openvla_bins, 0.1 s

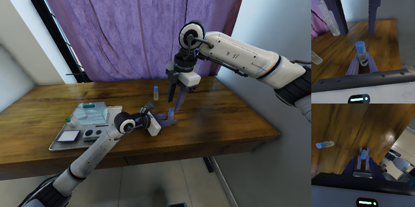R 78 2 456, -7 71 70, 43 65 -62, 47. L 86 80 536, 76 5 65, 51 58 -64, 28. Base. Head -6 42. Camera 440, 0 -74 -67

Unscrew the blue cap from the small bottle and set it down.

127 129 129 126 139 133 88 128 128 128 128 128 128 0 128 128 128 128 128
